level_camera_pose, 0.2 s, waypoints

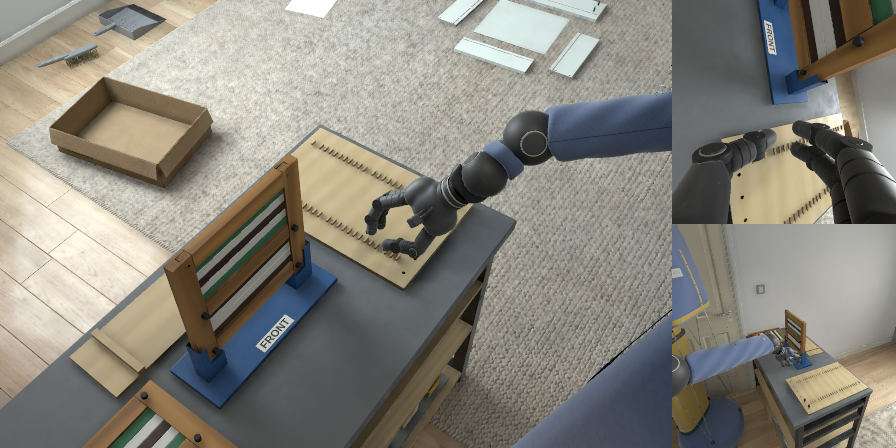R 70 1045 858, -61 78 16, -52 -54 66, 19, tips 0 -21 177, 15 20 178, -15 20 178. Base. Camera 1189, -2 76 65, 100 2 0
R517761464439578516448446566019t500500500i500500500m500500500 B500500500

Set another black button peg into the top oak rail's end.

R525763472450586511435455561019t500499500
